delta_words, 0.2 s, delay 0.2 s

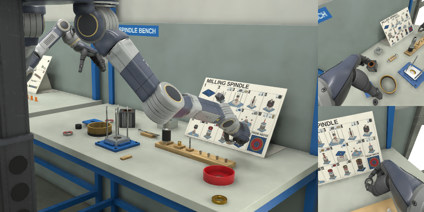R 288 446 1404, -19 71 68, 96 0 27, 8, tips 15 30 124, 15 62 125, 7 45 63, -10 43 57, -21 41 52. L -314 229 1776, 17 94 -29, -86 0 -51, 96, tips 15 12 123, 21 -106 124, 4 -106 125, -13 -107 122, -28 -104 102. Base. Camera 1382, 0 22 98, 100 -1 0

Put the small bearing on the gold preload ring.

R left 7 up 6 near 1 tipaway 0 close 8t500504499i500496499m500500499r499500499l500500500 L left 9 up 1 near 1 tipaway 0 B433557503
